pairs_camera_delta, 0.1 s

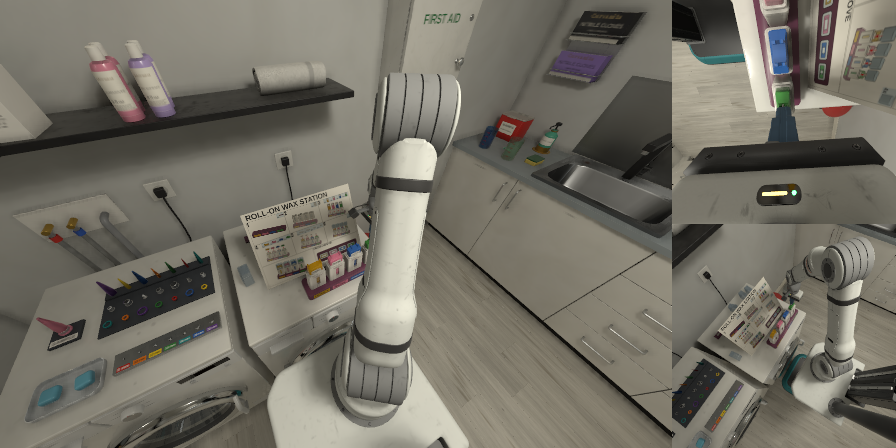R 134 42 820, 1 70 72, -47 -63 62, 0. Base. Camera 787, 0 -70 -71

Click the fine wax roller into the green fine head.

position x=+0 y=-1 z=-1 rotation rx=-0.5 ry=+0.0 rz=+0.0 grip=+20
